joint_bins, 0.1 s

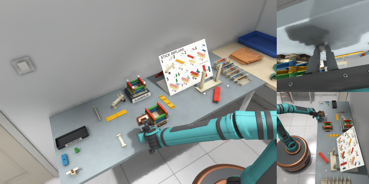R joints -20 -6 132 -63 37 94, 635 79 18, 64 -33 -69, 46 89 0, 15. Base. Camera 214 519 902, 51 -53 -67, -77 -63 -9

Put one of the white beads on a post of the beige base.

128 127 127 131 129 124 1 128 128 128
